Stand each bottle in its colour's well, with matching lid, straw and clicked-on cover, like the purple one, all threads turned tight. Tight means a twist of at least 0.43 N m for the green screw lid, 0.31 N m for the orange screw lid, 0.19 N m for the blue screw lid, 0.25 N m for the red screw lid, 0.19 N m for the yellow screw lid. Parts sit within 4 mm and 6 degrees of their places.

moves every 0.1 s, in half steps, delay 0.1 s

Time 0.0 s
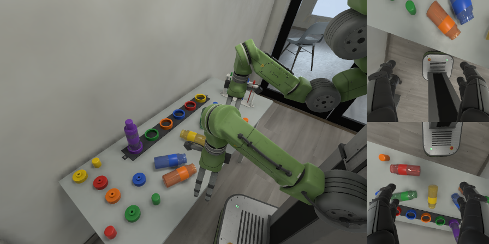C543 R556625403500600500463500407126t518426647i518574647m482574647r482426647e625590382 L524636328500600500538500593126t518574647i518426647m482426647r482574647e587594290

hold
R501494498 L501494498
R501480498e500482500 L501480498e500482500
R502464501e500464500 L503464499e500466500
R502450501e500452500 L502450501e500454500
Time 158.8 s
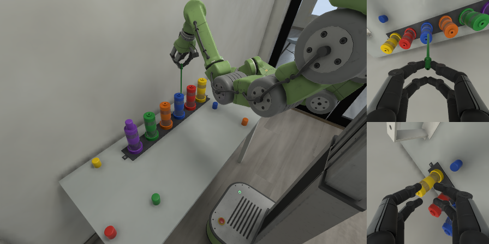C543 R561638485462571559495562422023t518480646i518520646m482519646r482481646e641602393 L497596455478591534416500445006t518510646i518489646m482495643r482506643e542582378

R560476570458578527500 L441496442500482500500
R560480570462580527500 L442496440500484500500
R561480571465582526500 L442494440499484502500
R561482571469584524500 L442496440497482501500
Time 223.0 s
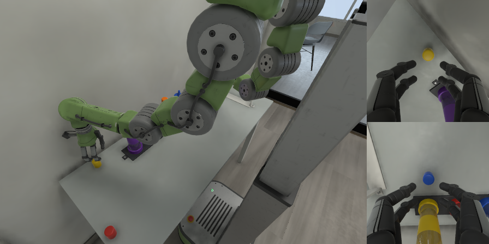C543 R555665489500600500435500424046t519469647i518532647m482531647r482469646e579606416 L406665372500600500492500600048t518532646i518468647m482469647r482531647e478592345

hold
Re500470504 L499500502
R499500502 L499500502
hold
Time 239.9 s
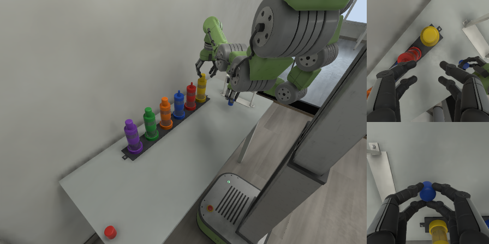C543 R580668480500600500436500423014t519485646i518515646m482503639r482491643e620608415 L536627487497600504600502508047t519531646i518469647m482469646r482531646e546569408

Ri505489496m502497499r500505498
R498498499500496500500i505489496m502497499 L497502494500498500500
R491492491500490500500t498509496i505486494m502494497r500508496 L490502476500492500500
R479484484500478500500i505485494m502494497r500509496 L477504455501482498500
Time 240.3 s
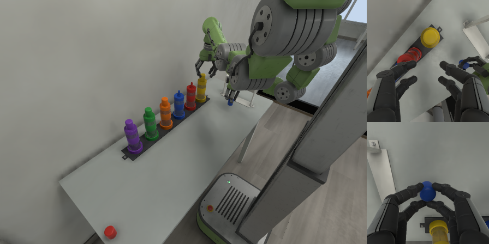C543 R580668482500600500437500422014t519485645i518516646m482503639r482491643e620608415 L535628488497600503600502509047t519531646i518469647m482469646r482531646e546569408

R462474479500458500500i505485494m502494497 L459512429501472498500
R446466474500444500500t499509497i505484493m502493496r500509496 L446518413501464498500
R435462473500434500500i505484493m502493496 L439520407499458497500
R431460471500428500500i505484494m502493497 L438520406499456497500
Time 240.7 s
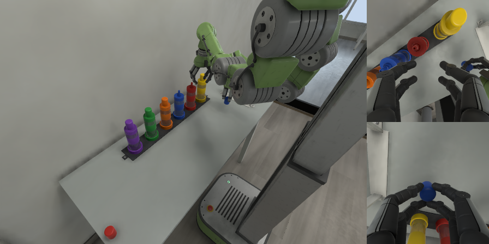C543 R571662477500600500465500406014t519485645i518515646m482503639r482492642e619608417 L526631473498600504595501531047t519531646i518469647m482469646r482532646e543576397

R430460470500426500500t498511495i505482492m502491495r500512494 L439522404498458499500
R430458470499426502500t498513494i505480490m502489494r500513493 L440522405498458499500
R431458468499426502500t498514494i505478489m502488493r500515492 L440520403498456499500
R432458469499426502500t498513495i505479490m502488493r500514493 L440520403498456499500
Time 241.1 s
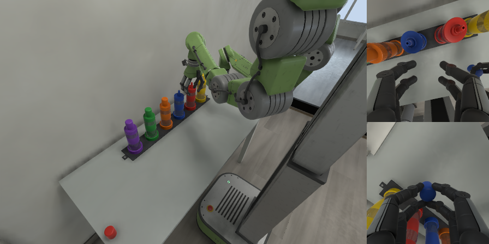C543 R556654472500600500518500402013t519486645i518515645m482503639r482492642e615606422 L513635453499600504581499558047t519531646i518469647m482469646r482532646e541584381

R432458469500426500500i505479490m502488493 L440520403498458499500
R430458470500426500500i505479490m502489493 L439522404498458499500
R430458470499426502500t498512495i505480491m502489494 L438522406498458499500
R431458471499426502500i506481491m502490494r500513494 L438520406498456499500
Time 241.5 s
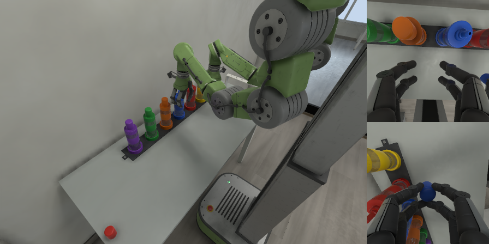C543 R541646465501600500566500425013t519485646i518515645m482503639r482492642e606603427 L500640433499600503559498580047t519531646i518469647m482469646r482532646e540589368

R432458469499426502500t498511495i506481492m503491495r500512494 L440520405498456499500
R432458469500426500500i506482492m503491495 L441522404498458499500
R431456468500426500500i506482492m503491495 L441522404498458499500
R432456469500428500500i506482492m503491495 L440520405498458499500
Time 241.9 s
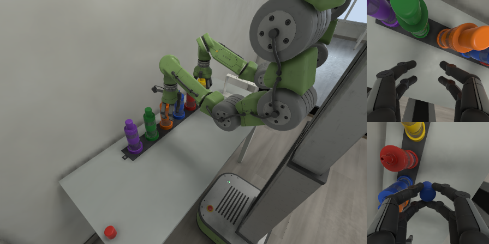C543 R526637459501600500595499470013t519485645i518515645m482503639r482492642e595597430 L487644414500600503531498595047t519531646i518469647m482469646r482532646e541592358

R432458469499426502500i506481492m503490495 L439520407497458501500
R434460470499428502500t498512495i506481491m503490494r500513494 L439520407499458502500
R439462473499434502500i506481491m503490494 L440520405499458502500
R449466476499444502500i506481491m503490494 L440518405498458499500
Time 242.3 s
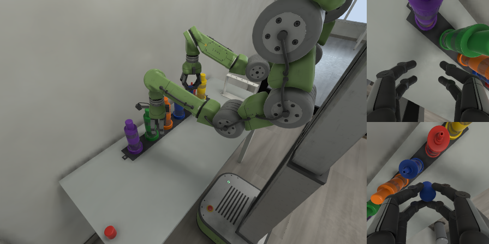C543 R513630454501600500599499516013t519485645i518515645m482503639r482492642e583589431 L476648396500600502505498600047t519531646i518469647m482469646r482532646e540594353

R466476483499460502500i506481492m503490495r500512494 L443518404498458499500
R483486490499478502500t498511495i506481492m503490495 L446520404497458501500
R495492497t498507497i506487495m503495498r500507497 L449520403497458501500
R500496500500498500500t498506498i506489496m503498499r500505498 L451518402497456501500
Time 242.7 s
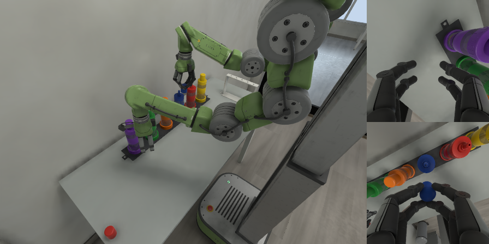C543 R504624450500600500589500546014t519485645i518515646m482503639r482492642e576584431 L462653374500600502470498595047t519531646i518469647m482469646r482532646e536595351

Ri506489496m503498499 L453516399497456501500
Ri506489496m503497499 L459518397497458501500
R504500500i506489495m503497499r500505498 L462518395499458502500
Ri506489495m503498499 L465518394499458502500
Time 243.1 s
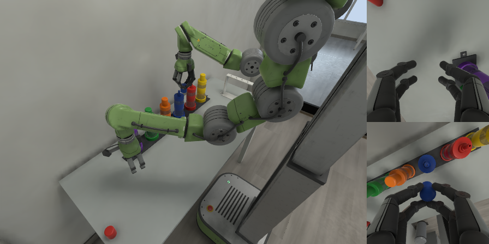C543 R504624450501600500589499546015t519485646i518516646m482503639r482492643e576583431 L453657355500600501445499584047t519531646i518469647m482469646r482532646e530596347

Ri506490496m503498499r500504498 L468516393498458499500
Ri506490496m502498499 L472516393498458499500
Ri506490496m502498499 L476516391497458501500
Ri506489496m503498499 L479516390497458501500
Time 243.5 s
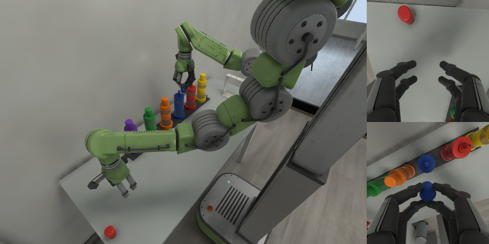C543 R504624450501600500589499546015t519485646i518516646m482503639r482491643e576583431 L445661329501600502420499560047t519531646i518469647m482469646r482532646e522595341

Ri506489496m503498499r500505498 L479516393497458501500
Ri506489496m503498499 L482514405497464501500
Ri506489496m503498499 L486508430497474501500
Ri506489496m503498499 L491504458497484501500
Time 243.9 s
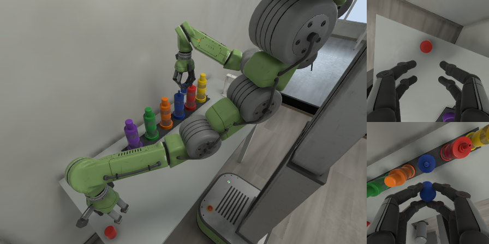C543 R504624450501600500589499546015t519485646i518516646m482503639r482491643e576583431 L440665308501600501406500535047t519531646i518469647m482469646r482532646e514593333

Ri506489496m503498499 L498500483
Ri506489496m503498499 L503498499499498502500
Ri506489496m503498499 L503496502
Ri506489496m503498499
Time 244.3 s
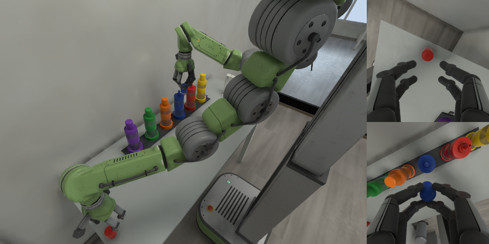C543 R504624450501600500589499546015t519485646i518516646m482503639r482491643e576583431 L439666304500600500405500530047t519531646i518469647m482469646r482532646e511591330

Ri506489496m503498499
Ri507489495m503498499
R503498499i507489495m503498499 L503498502
R503498499i507489496m503497499
